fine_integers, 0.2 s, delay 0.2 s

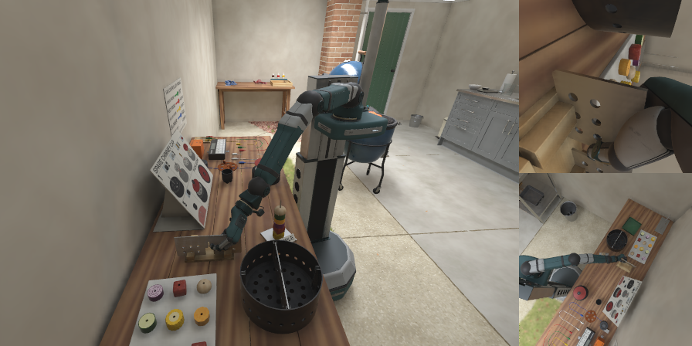R 429 -696 902, -21 -73 -65, 97 -24 -4, 0, tips 15 39 125, 24 54 125, 7 52 126. Base. Camera 1014 -737 1488, -83 27 -48, 30 95 2
42950,-69648,90214,19407,15416,-9304,0,1528,3912,12455,2354,5386,12496,684,5248,12561,0,0,0

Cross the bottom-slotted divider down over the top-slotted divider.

42967,-69654,90449,19417,15405,-9320,0,1614,5429,11973,2273,4902,12329,584,4449,12161,-4,0,2
